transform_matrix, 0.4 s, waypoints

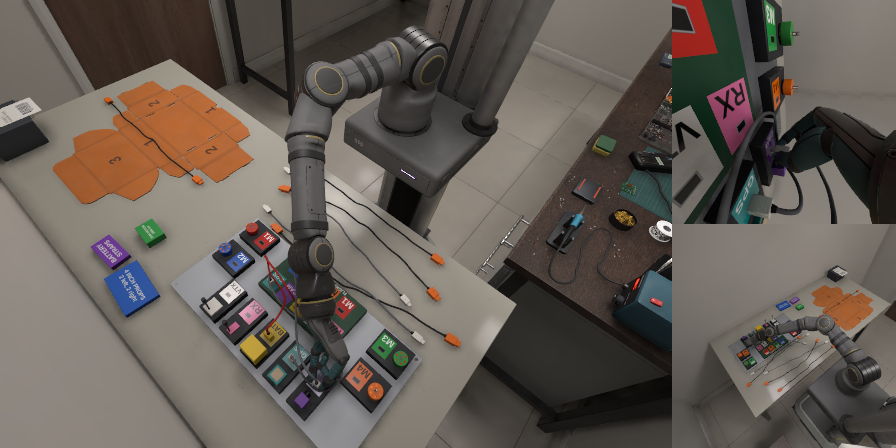R 648 269 35, 68 13 -72, -3 99 14, 0, tips 8 34 103, 13 52 106, 5 38 53. Base. Camera 747 357 696, -45 -36 -82, -67 74 5
matrix: -0.734 -0.029 0.678 0.648 0.078 0.989 0.126 0.269 -0.674 0.145 -0.724 0.035; gripper: 0.000; thumb: 0.008 0.034 0.103; index: 0.013 0.052 0.106; middle: 0.005 0.038 0.053
base: 0.000 0.000 0.000

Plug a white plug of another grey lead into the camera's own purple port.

matrix: -0.737 -0.028 0.675 0.649 0.070 0.991 0.118 0.267 -0.672 0.134 -0.728 0.027; thumb: 0.016 0.057 0.092; index: 0.019 0.023 0.092
